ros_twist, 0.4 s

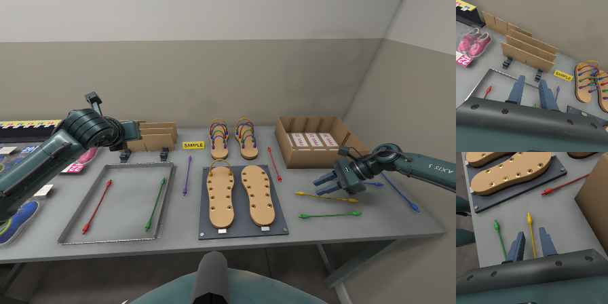R 469 -343 47, 14 63 -76, 98 -21 1, 30. L 581 269 214, 76 12 -63, 17 -98 2, 30. Base. Camera 113 -6 539, 75 -5 -66, -7 -100 0

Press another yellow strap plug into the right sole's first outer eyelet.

right_twist: {linear: {x: 0.009, y: 0.063, z: -0.020}, angular: {x: 0.00, y: 0.00, z: -0.02}}
right_gripper: {position: 0.030}
left_twist: {linear: {x: 0.000, y: 0.000, z: 0.000}, angular: {x: 0.00, y: 0.00, z: 0.00}}
left_gripper: {position: 0.030}
cmd_vel: {linear: {x: 0.000, y: 0.000}, angular: {z: 0.000}}
